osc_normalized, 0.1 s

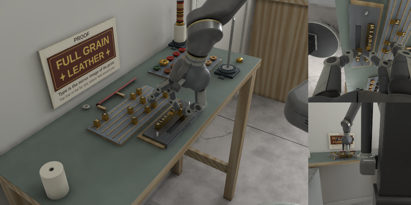R 388 331 66, 20 6 -98, 94 26 21, 11, tips 0 -18 176, 30 94 177, 0 16 178, -30 102 174. Base. Camera -170 885 631, 64 -51 -57, -64 -77 -3

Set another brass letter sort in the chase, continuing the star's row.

[0.002, -0.005, -0.033, 0.000, 0.000, 0.000, 1.00, 0.000, 0.000, 0.000, 0.000, 0.000, 0.000, 0.000, 0.000, 0.000, 0.000, 0.000, 0.000, 0.000, 0.000, 0.000]
